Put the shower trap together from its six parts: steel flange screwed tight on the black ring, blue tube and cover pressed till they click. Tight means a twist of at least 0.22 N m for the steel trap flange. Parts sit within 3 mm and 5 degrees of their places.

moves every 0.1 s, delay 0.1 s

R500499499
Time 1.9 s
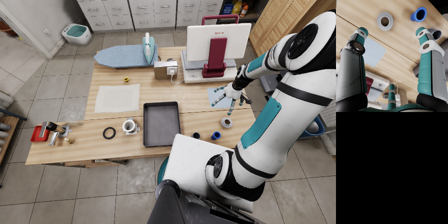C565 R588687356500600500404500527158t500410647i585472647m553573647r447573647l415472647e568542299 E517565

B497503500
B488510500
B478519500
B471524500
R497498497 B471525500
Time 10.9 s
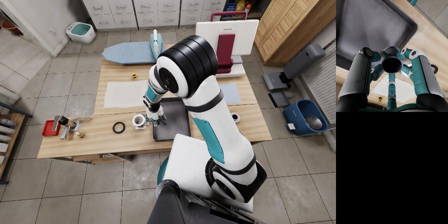C565 R475709334501600500404501527047t500469646i530490646m519526646r481526646l470490646e507556300 E517565

R448499506
R451499506
R457499505
R470502503
R483505501
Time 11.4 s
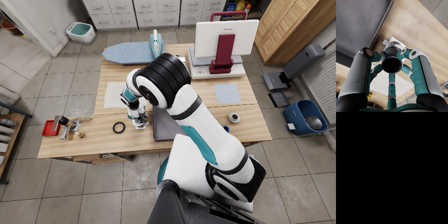C565 R448709337501600500404501527047t500469646i530490646m519526646r481526646l470490646e495565298 E517565

R493504500
hold
hold
hold
hold
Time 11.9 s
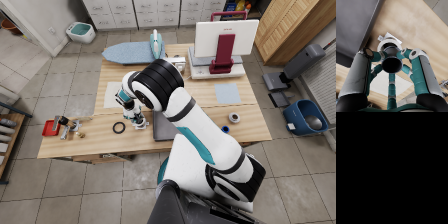C565 R443711338500600500404500527047t500469646i530490646m519526646r481526646l470490646e493568298 E517565

R505505500
R509510501
R508511500
R504508500
R501508499
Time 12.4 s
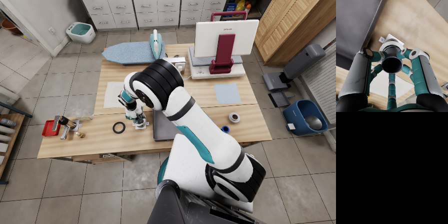C565 R445715338500600500404500527047t500469646i530490646m519526646r481526646l470490646e493570299 E517565

R501510499
R501515499
R501519499
R501518499
R500513499
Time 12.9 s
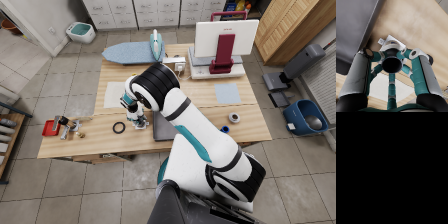C565 R445722338500600500404500527047t500469646i530490646m519526646r481526646l470490646e491576301 E517565

R501506499
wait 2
Rt500513495i483504493m489486493r510485493
Rt500510496i487503495m492490495r507489495l514504494
Rt500503499i495501499m497496499r503496499l505501499
R501498499t500499500i501500500m501500500r500501500l499500500
hold
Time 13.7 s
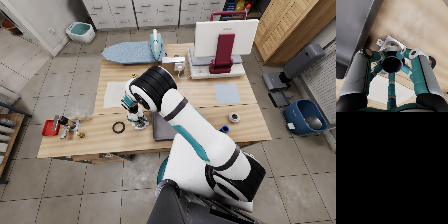C565 R445726338500600500404500527048t500469646i530490646m519526646r481526646l470490646e490578302 E517565

R500496499t500499500m500501500r500500499
R496488498i501500500m500501500r499500500l499500500
R489481497t500497500i503499500m501502500r498502500l497499500
R473485494t500492500i507498500m504506500r495506500l493498500
R458493491t500490500i509497500m506508500r494508500l491497500
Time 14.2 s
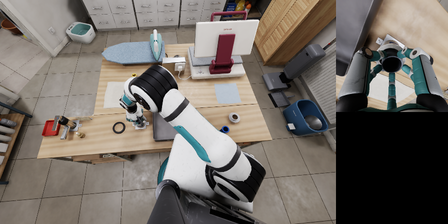C565 R443722338500600500404500528052t500466647i532489647m520528647r480528646l467489647e490576300 E517565

R449499489t500489500i511497500m507510500r493510500l489497500
R447500489t500489500i511497500m507510500r493510500l489496500
R447502488t500489500i512496500m507510500r493510500l489496500
R449505489t500489500i512496500m507510500r493510500l489496500
R459516491t500489500i512496500m507510500r493510500l488496500
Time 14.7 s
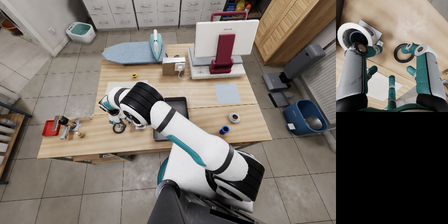C565 R416721332501600500404501528084t500450647i547485647m529541647r470541646l453485647e480588294 E517565

R471527493t500489500i510497500m506509500r494509500l489497500
R486527496t500493500m504505500r496505500
R496520499
R500510500m501501500
R502504500
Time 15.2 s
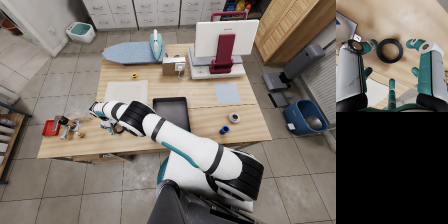C565 R403732329501600500404501528111t500436647i560481647m537551647r463551646l440481647e475607292 E517565

hold
hold
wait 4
R502498500
hold
hold
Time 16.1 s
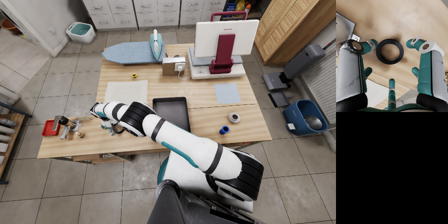C565 R403734330500600500404500527111t500436647i560481647m537552647r462551646l439480647e474608292 E517565

R501499499
hold
R502503499
R503510500
R504517501
R505522502
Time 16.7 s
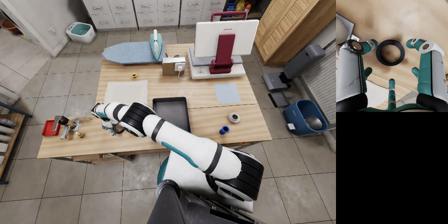C565 R403737330500600500404500528111t500436647i560481647m537552647r462551646l439480647e474610292 E517565

R504522501
R502518500
R501513499
R501510499
R501506499
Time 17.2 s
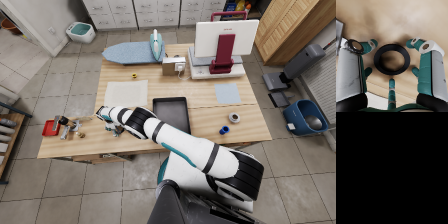C565 R404747330500600500404500528111t500436647i560481647m537552647r462551646l439480647e475620292 E517565

R501502499
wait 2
Rt500504500i497501500m498497500r502497500l503501500
Rt500505500i495501500m497496500r503496500l505501500
Rr503496500
Rt500504500i495501500m497496500r503496500l505501500
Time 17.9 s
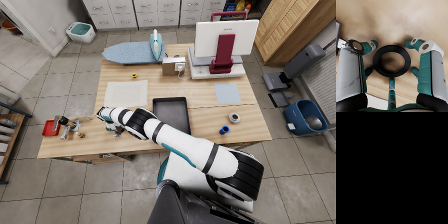C565 R404748330500600500404500528107t500439647i558481647m536550647r464550646l441481647e475622292 E517565

Rt500504500i495502500m497496500r503496500l505502500
Rt500504500i495502500m497496500r503496500l505502500
Rt500505500i495502500m497496500r503496500l505502500
Rt500505500i495502500m497496500r503496500l505501500
Rt500505500i495502500m497496500r503496500l505501500
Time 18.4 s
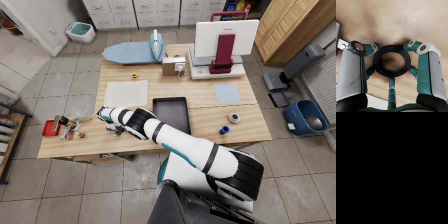C565 R404748330500600500404500528094t500445647i552483647m533545647r468544646l447483647e475622292 E517565

Rt500500499i499500500m497496500r501500500l505501500
Rt500499500m497496500l501500500
Rt500503500i496501500m498497500r502497500l503501500
Rt500510499i488504498m494492498r506490498l510504498
Rt500515497i481506496m490486496r511484496l518506496
R502493500t500515496i480506495m489484495r512483495l520507495
R502482500t500515497m489484496r512483496l519506496
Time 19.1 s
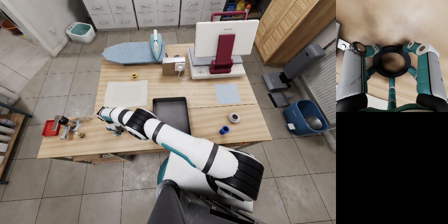C565 R404748330500600500404500527087t500449647i549485647m530541646r469543646l451484646e475622292 E517565

R500468500t500514497r511483496
R501458499
R506453500
R514453501
R527462504
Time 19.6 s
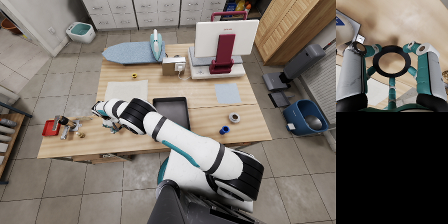C565 R406729331500600500404500527087t500449646i549485646m530541646r470543646l451484646e475604293 E517565

R542477507
R552490509
R555496510
R553499510
R550499509
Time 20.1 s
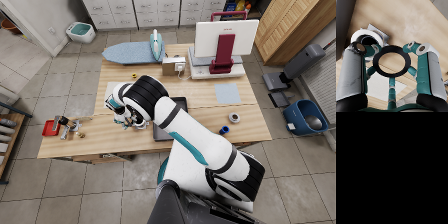C565 R430720336500600500404500528087t500449646i549485646m530541646r470543646l451484646e484581296 E517565

R540501506i480504495m490484496r510482496l518507496
R526504504
R514505501
R506503500
hold
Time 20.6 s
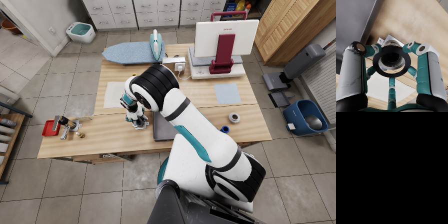C565 R445722338500600500404500527087t500449646i549485646m530541646r469542646l451484646e491576301 E517565

R500499499
hold
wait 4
R500499499
hold
hold
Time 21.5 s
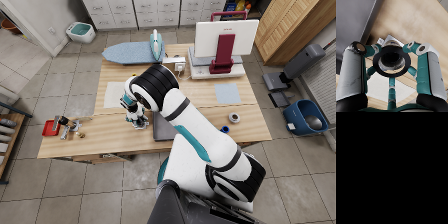C565 R445722338500600500404500527087t500449646i549485646m530541646r469542646l451484646e490576301 E517565

hold
R501505498
R501509498
R501509499
R500507499i480503495r509482496
R501506499
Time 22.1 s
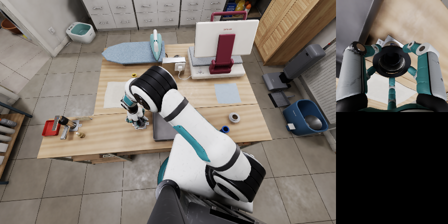C565 R445726338500600500404500527087t500449646i549485646m530541646r469542646l451484646e490578302 E517565

R501505499
R501503499
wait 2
Rt500507499i490502499m495492499r505491499l510504499
Rt500501500i500500501m500500501r500500501l501500500
Rt500499500i501500500m500501500r500501500l499500500
hold
Rt500499500m501500500r499500500
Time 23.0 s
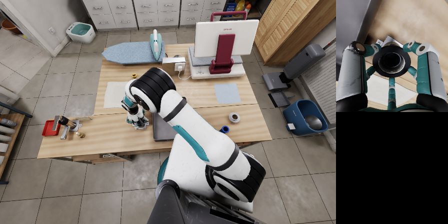C565 R445728338500600500404500527090t500447647i550484647m530543646r468544647l449483646e489580302 E517565

Rt500499500i501499500m501500500r499500500l499500500
Rt500495500i505498500m503504500r497504500l496499500
Ri506498500m504505500r497504500l495498500
Rt500497500i504498500r498503500l496499500
Ri501499500m502502500r500501500l498500500
R502493500
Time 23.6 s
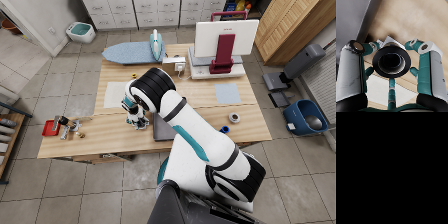C565 R445728338500600500404500527100t500442646i555482646m534547646r465547646l445482646e489580302 E517565

R504483500
R514478500500499500500
R531481501500496500500
R544488502500494500500
R551495503500493500500
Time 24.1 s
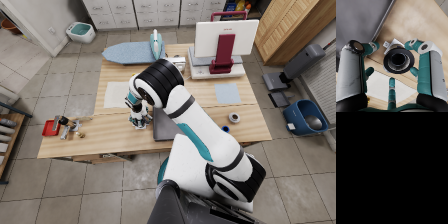C565 R454720339500600500403500524101t500442646i555482646m534547646r466548646l445482646e494572302 E517565

R554499503500492500500
R556499503500492500500
R555499503500493500500
R555499503500493499500
R555499503501493499500
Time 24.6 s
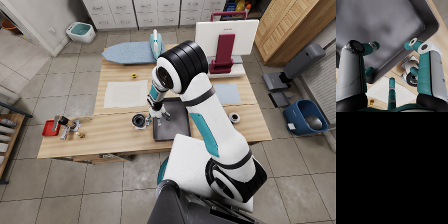C565 R483720341499600500400499510101t500442646i555482646m534547646r466548646l445482646e507564308 E517565

R555499503501493500500
R555499503500492500500
R555500503500492499500
R555500503500493499500
R555499502500493499500
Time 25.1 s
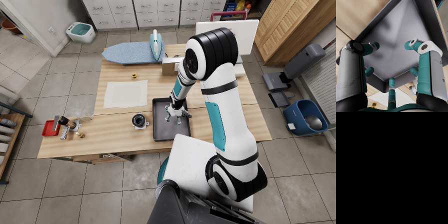C565 R513720344499600500400499495101t500442646i555482646m534547646r466548646l445482646e523560315 E517565

R555499503500493499500
R555499503500493500500
R555499503500493500500
R555499502501492499500
R555499503501492499500
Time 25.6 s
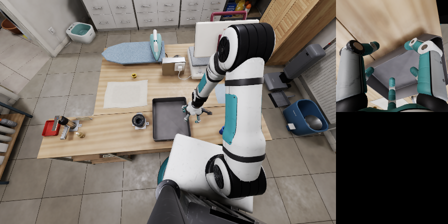C565 R542720346499600500402499482101t500442646i555482646m534547646r466548646l445482646e543559319 E517565

R555499503500492499500
R555499503500493499500
R555500503500493500500
R555500503500493500500
R555499503500492499500
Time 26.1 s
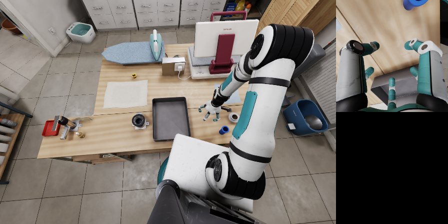C565 R572720349499600500405499468101t500442646i555482646m534547646r466548646l445482646e564560319 E517565

R555499503500492499500
R555499503501493499500
R555499503500493499500
R555499503500493500500
R553500503500492500500
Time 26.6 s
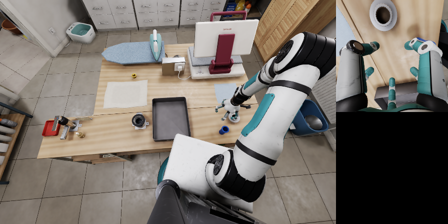C565 R602720352500600500411499455101t500442646i555482646m534547646r466548646l445482646e582563316 E517565

R551501503500490499500
R545508503500492499500
R536520502
R524526501
R511523500501500499500
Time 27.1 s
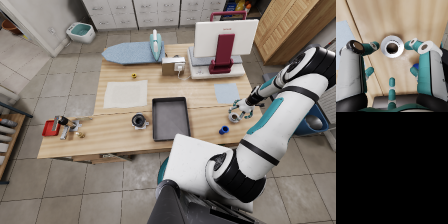C565 R626726354499600499417499445101t500442646i555482646m534547646r466548646l445482646e596572314 E517565

R503514499
R500506499
hold
R499500499500500500500
hold
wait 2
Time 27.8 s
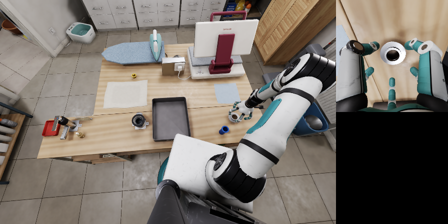C565 R627732354500600500417500445101t500442646i555482646m534547646r466548646l445482646e599579315 E517565

hold
hold
R499499499
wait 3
R499503499t500504500i497501500m498497500r502497500l504501500
R498507498t500507500i493503500m496494500r504494500l507502500
R498510498t500510500i490503500m494492500r506492500l510503500
R499512498t500511500i489504500m493491500r506491500l511503500
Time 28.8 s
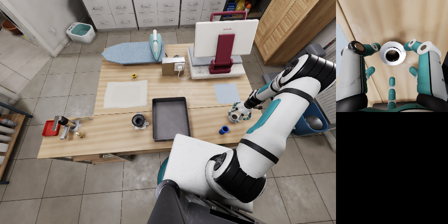C565 R627734353500600500417500445092t500447647i551483646m532544646r468544647l449484646e600580316 E517565

R499513498t500511500i489504500m493490500r507490500l511503500
R499512498t500503499i495502499m497496499r503495499l505501499
R500510499t500501500i499500500m500500501r500499500l500500501
R500509499t500502500i499500500m500499500r501499500l501501500
R500507499t500501500i498501500m499498500r502498500l502501500
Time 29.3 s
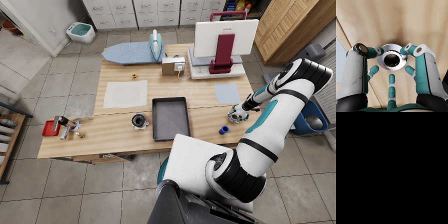C565 R627741353500600500417500445072t500456646i541487646m526536647r474536646l458486647e601586318 E517565

R500505499t500507498i489504497m493490497r507491497l511504497
R500505499t500501500i498501500m498498500r501499500l502501500
R500504500t500504499i496501499m497497499r502496499l504501499
Rt500498502i504499502m502503502r498503502l497499502
R499500499t500498501i503499501
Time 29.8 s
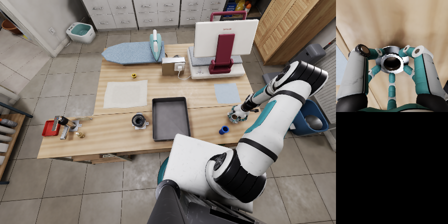C565 R627744353500600500417500445061t500461646i536488645m522531646r478531645l464488646e601589318 E517565

Rt500498501
Rl498499500
Rt500502500i499500500m499499500r501499500l501500500
Rt500505500i496501500m497496500r503496500l505502500
Rt500505500l505502500
Rt500505500i496501500m497496500r503496500l505502500
Rt500505500i496501500m497496500r503496500l505502500
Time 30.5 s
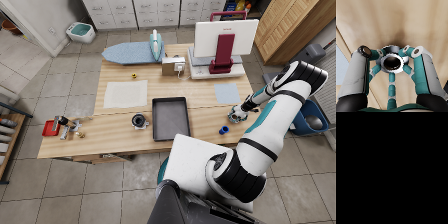C565 R627744353500600500417500445056t500464647i536488646m521529647r479529647l465489647e601589318 E517565

Rt500501500i501500500m497496500r503496500l505502500
Ri501500500m500499500r503496500l501500500
Rt500506498i493502498m495493497r504494497l508502497
Rt500512496i484505495m491488494r508488494l515505494
Rt500517494i479507492m487483491r512484491l520507491
R500498499t500516494
R500488499
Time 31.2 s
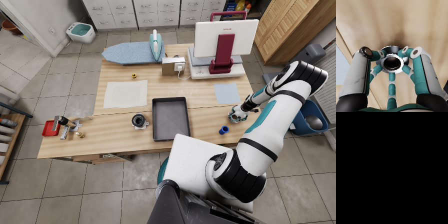C565 R626744353500600500417500445051t500467647i533489646m519528646r481527646l468490646e601589318 E517565

R500476499r511483491
R500462500
R499454499
R493451499
R484455498500499500500
